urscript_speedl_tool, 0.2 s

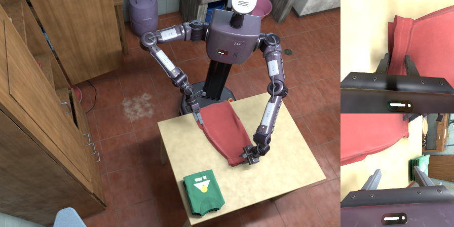R 225 1568 767, 39 63 -67, 19 -76 -62, 80. L 509 1708 567, -29 96 1, -29 -10 95, 37. Base. Camera 2505, 3 89 46, 100 -3 0

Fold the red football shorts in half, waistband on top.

speedl(in_tool([0.000, 0.000, 0.000, 0.00, 0.00, 0.00]), a=5) # right
rq_move(70) # right
speedl(in_tool([-0.002, 0.013, 0.004, 0.02, 0.01, 0.01]), a=5) # left
rq_move(184) # left
set_base([0.000, 0.000, 0.00])
